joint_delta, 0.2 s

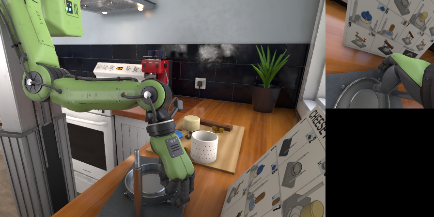R joints 20 15 73 -77 37, 539 -313 61, -21 15 -97, 73 -64 -26, 36, tips 15 22 124, 25 71 125, 2 73 125, -10 42 60. Torso joints 940. Base. Camera 586 -691 373, -17 94 -29, 98 18 1

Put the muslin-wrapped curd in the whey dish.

R507486538469475545t500475500i499525500m503525500r500499505 B500500500
